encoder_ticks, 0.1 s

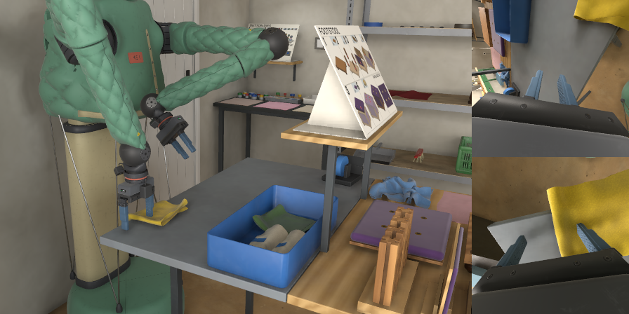R joints -56 136 -3 127 57 -24 -95, 477 -453 816, 0 -2 -100, 0 100 -2, 100. L joints 92 -3 -119 129 -139 100 49, 467 -163 951, 70 0 -71, -71 0 -70, 31. Torso joints 762. Base. Camera 1310 -1423 1385, -44 85 -28, 88 47 2
1409,3599,2010,3499,2700,1775,965,100,3096,2018,690,3521,469,3188,2610,31,762,0,0,2048

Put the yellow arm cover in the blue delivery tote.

1405,3625,1998,3499,2676,1794,1004,100,3096,2018,690,3522,469,3188,2610,31,762,0,0,2048
